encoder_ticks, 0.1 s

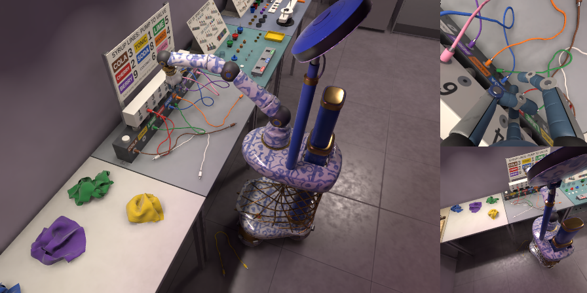R joints 0 46 18 45 -29 98 -95, 626 -1 1062, -8 -30 -95, -29 92 -26, 26, tips 0 29 103, 15 8 147, -15 9 147. Torso joints 497. Base. Camera -143 1226 2169, 27 -62 -74, -92 -39 -1
2048,2575,2251,2559,1720,3165,967,26,0,29,103,15,8,147,-15,9,147,497,0,0,2048

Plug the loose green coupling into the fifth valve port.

2062,2608,2229,2511,1802,3208,1189,26,0,29,103,15,8,147,-15,9,147,497,0,0,2048
